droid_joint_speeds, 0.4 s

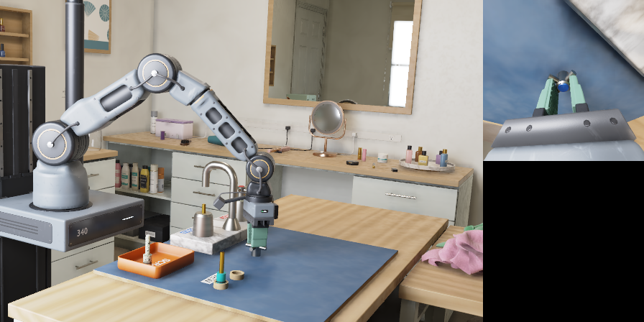R joints -23 47 89 0 44 -22, 535 197 50, 0 0 -100, -70 71 0, 23. Torso joints 524. Base. Camera 1169 -1075 470, -47 87 -15, 87 48 5

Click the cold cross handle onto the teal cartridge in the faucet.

[0.00, -0.09, 0.03, 0.00, 0.06, 0.00, 1.00, 0.000, 0.000, 0.000, 0.000]
